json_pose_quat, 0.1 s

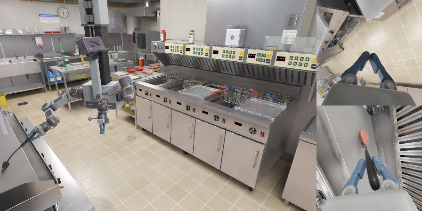R 499 -318 430, 91 -31 -26, 23 -15 96, 14. L 372 134 438, 49 11 -87, -87 -2 -49, 0. Base. Camera 1467 702 1117, -91 -15 -38, -16 99 0
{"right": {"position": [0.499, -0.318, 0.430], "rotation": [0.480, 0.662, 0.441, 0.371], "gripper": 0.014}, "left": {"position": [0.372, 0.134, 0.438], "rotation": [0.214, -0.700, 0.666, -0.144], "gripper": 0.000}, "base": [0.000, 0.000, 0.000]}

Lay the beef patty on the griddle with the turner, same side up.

{"right": {"position": [0.469, -0.308, 0.436], "rotation": [0.477, 0.664, 0.441, 0.370], "gripper": 0.000}, "left": {"position": [0.372, 0.134, 0.439]}}
